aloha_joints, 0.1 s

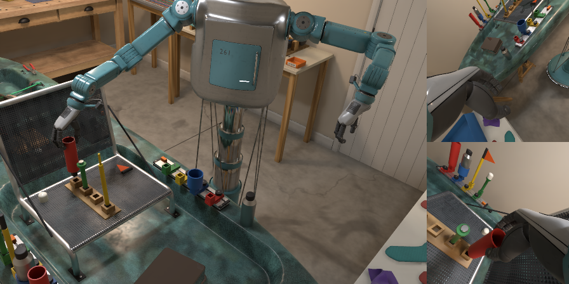R joints 31 43 -15 64 31 -56 27, 540 -527 201, 2 4 -100, 87 -50 0, 39, tips 15 19 124, 24 72 125, 6 73 125. L joints 36 85 -39 102 94 -71 -26, 364 459 336, -24 20 -95, -73 61 31, 40, tips 15 -19 124, 24 -74 125, 6 -74 126. Torso joints 556. Base. Camera 1637 217 1066, -82 -15 -55, -22 97 6
[0.632, 1.486, -0.677, 1.780, 1.635, -1.234, -0.459, 0.41, 0.015, -0.019, 0.124, 0.024, -0.074, 0.125, 0.006, -0.074, 0.126, 0.548, 0.746, -0.265, 1.109, 0.536, -0.986, 0.476, 0.41, 0.015, 0.019, 0.124, 0.024, 0.072, 0.125, 0.006, 0.073, 0.125, 0.556, 0.000, 0.000, 0.000]

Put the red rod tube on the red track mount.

[0.631, 1.486, -0.677, 1.781, 1.635, -1.233, -0.459, 0.41, 0.016, -0.020, 0.124, 0.024, -0.074, 0.125, 0.006, -0.073, 0.125, 0.548, 0.757, -0.272, 1.125, 0.543, -0.996, 0.486, 0.25, 0.016, 0.031, 0.122, 0.023, 0.066, 0.124, 0.006, 0.068, 0.123, 0.556, 0.000, 0.000, 0.000]
